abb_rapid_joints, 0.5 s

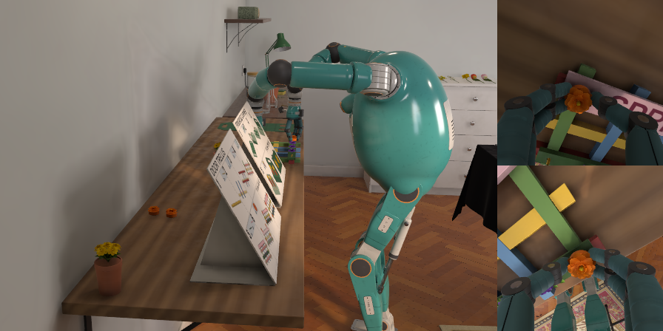R joints 101 57 -100 109 -89 64 -2, 436 -157 42, 1 -1 -100, -28 -96 0, 21, tips 0 -20 145, 12 18 146, -12 19 146. L joints 98 49 -95 89 -84 68 2, 511 139 42, 0 -1 -100, 56 -83 1, 21, tips 0 20 145, 12 -18 146, -12 -19 146. Torso joints 468. Base. Camera -226 2183 582, 34 -90 -27, -94 -35 1
T_ROB_R: MoveAbsJ [101.0,57.3,-100.2,109.1,-89.3,64.4,-2.3], vmax, fine, tool0;
T_ROB_R: g_MoveTo 20.8;
T_ROB_R: Set_thumb [0.0,-19.7,144.5];
T_ROB_R: Set_index [11.5,17.8,145.8];
T_ROB_R: Set_middle [-11.5,18.7,145.9];
T_ROB_L: MoveAbsJ [98.3,49.0,-95.0,88.7,-83.7,68.2,2.4], vmax, fine, tool0;
T_ROB_L: g_MoveTo 21.1;
T_ROB_L: Set_thumb [0.0,19.7,145.0];
T_ROB_L: Set_index [11.5,-17.9,145.7];
T_ROB_L: Set_middle [-11.5,-19.2,146.3];
Set_torso [468.5];
Set_base [0.0,0.0,0.0];

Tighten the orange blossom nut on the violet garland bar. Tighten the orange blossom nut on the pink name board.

T_ROB_R: MoveAbsJ [102.2,57.1,-101.7,108.5,-88.0,63.5,58.5], vmax, fine, tool0;
T_ROB_R: g_MoveTo 5.6;
T_ROB_R: Set_thumb [0.0,-4.7,138.5];
T_ROB_R: Set_index [11.5,5.6,141.6];
T_ROB_R: Set_middle [-11.5,5.3,141.6];
T_ROB_L: MoveAbsJ [97.2,49.2,-93.2,89.1,-85.0,69.4,-58.1], vmax, fine, tool0;
T_ROB_L: g_MoveTo 6.1;
T_ROB_L: Set_thumb [0.0,6.1,139.0];
T_ROB_L: Set_index [11.5,-8.2,142.6];
T_ROB_L: Set_middle [-11.5,-8.2,142.3];
Set_base [0.1,0.2,0.0];
